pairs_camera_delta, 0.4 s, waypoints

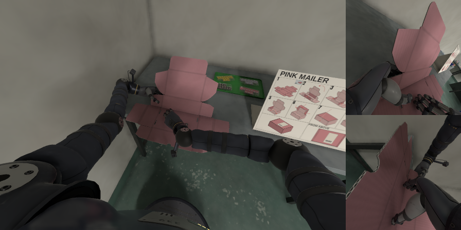R 22 28 711, 37 -13 92, -86 -42 28, 92, tips 15 -7 124, 21 99 126, 4 100 125, -12 101 122, -28 99 105. L -66 -91 755, 74 65 -15, -53 44 -73, 55, tips 15 -12 125, 21 -82 125, 4 -82 125, -13 -83 121, -28 -84 109. Base. Head 16 51. Camera 585, 0 -63 -77

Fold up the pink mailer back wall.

R: position x=+1 y=+9 z=+9 rotation rx=-0.7 ry=-0.2 rz=+1.0 grip=-15 thumb thumb_x=+22 thumb_y=+12 thumb_z=+1 index index_x=+3 index_y=-7 index_z=+1 middle middle_x=+0 middle_y=+0 middle_z=+0 ring ring_x=+0 ring_y=+0 ring_z=+0 little little_x=+0 little_y=+2 little_z=-1 | L: position x=-10 y=-1 z=+8 rotation rx=+5.5 ry=-4.5 rz=+1.3 grip=-11 thumb thumb_x=+0 thumb_y=-10 thumb_z=-1 index index_x=+0 index_y=+5 index_z=+0 middle middle_x=+0 middle_y=+2 middle_z=+0 ring ring_x=+0 ring_y=+6 ring_z=+0 little little_x=+0 little_y=+5 little_z=+0 | base forward=+0 left=+0 turn_left=+0.0 | head pan=-0.1 tilt=+0.0
